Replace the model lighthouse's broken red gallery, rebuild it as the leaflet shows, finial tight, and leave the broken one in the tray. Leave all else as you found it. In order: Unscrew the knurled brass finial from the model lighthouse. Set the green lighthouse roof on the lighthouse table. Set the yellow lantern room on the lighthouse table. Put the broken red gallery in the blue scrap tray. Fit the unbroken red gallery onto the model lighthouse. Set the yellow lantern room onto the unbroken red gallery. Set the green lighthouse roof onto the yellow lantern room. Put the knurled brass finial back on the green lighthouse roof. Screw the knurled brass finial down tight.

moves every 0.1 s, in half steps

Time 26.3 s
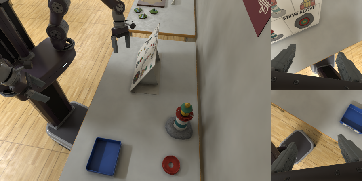C552 R396651366543588520550495413094e333560397 L476667458504594466436476427094e421568474

R498498501 L498498501
R498496501 L498494501
R498488501e500488500 L498486501e500488500
R499474498e501474498 L500474500e502474499
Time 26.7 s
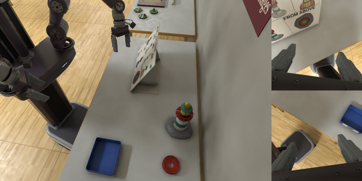C552 R396649366543588520550495413094e333560398 L476664458504594466436476427094e420567474

R499462498e501462498 L499464498e502464499
R498456501e499460502 L498454499e498458499
R498448501e493460506 L498444501e494454500
R498450501e497458503 L498450501e496456501
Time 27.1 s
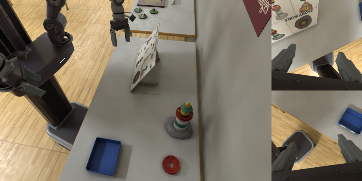C552 R396639366543588520550495414094e332551398 L476654458504594466436476427094e420558474

R498456501e500458500 L498458501e500460500
R498460499e502458499 L499460498e500460500
R499460498e500460500 L499458498e500460500
R500462500e502460499 L498460501e502460499
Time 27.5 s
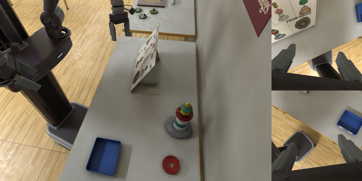C552 R396630366543588520550495413094e332542398 L476645458504594466436476427094e420549474

R498460501e502458499 L498460501e502460499
R498458501e500458500 L498460501e500460500
R498460501e500460500 L498460501e500460500
R498458499e500460500 L498458499e500460500
